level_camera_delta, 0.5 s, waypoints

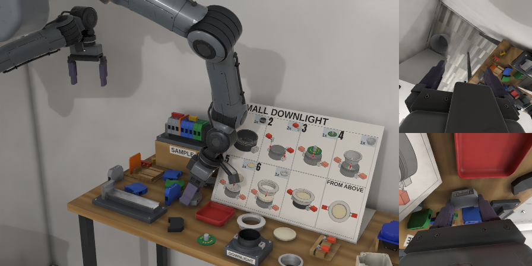R -27 680 1280, -41 90 16, -36 0 -93, 55. L -368 439 1623, 0 100 0, 98 0 -20, 94. Base. Camera 707, 0 36 93, 100 0 0

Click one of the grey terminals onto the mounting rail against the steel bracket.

R476439489545442493490 L500500500 B500500500
